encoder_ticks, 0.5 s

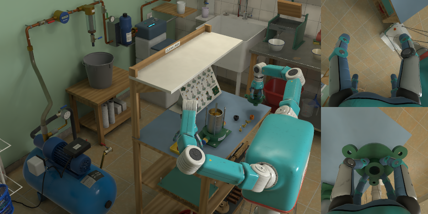R joints 57 108 -78 71 -65 74 -3, 320 -729 121, 1 0 -100, -92 39 -1, 35, tips 0 -24 122, 23 0 122, 0 24 123, -24 0 122. L joints 106 59 -67 101 -65 102 -21, 417 178 312, 0 0 -100, 0 -100 0, 126, tips 0 73 123, 73 0 123, 0 -73 123, -73 0 123. Torso joints 391. Base. Camera -155 1532 1486, 39 -74 -55, -88 -47 0
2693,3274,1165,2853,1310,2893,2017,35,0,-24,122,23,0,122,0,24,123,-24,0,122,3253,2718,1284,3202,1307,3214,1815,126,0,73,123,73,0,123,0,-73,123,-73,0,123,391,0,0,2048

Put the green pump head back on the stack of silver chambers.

2788,3304,1290,3044,1237,3037,2249,20,0,0,108,-12,0,99,0,-13,99,12,0,99,3252,2721,1284,3204,1307,3213,1815,126,0,73,123,73,0,123,0,-73,123,-73,0,123,391,0,0,2048
